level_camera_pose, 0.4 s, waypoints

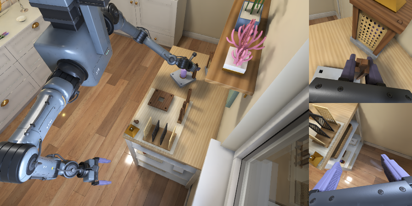R -253 982 215, 62 77 10, 15 1 -99, 94. L 322 1100 1033, 66 64 40, 51 1 -86, 26. Base. Camera 2045, -1 84 54, 100 2 0
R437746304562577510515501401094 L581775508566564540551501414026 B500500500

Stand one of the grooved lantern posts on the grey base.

L581776508566564540551501414042
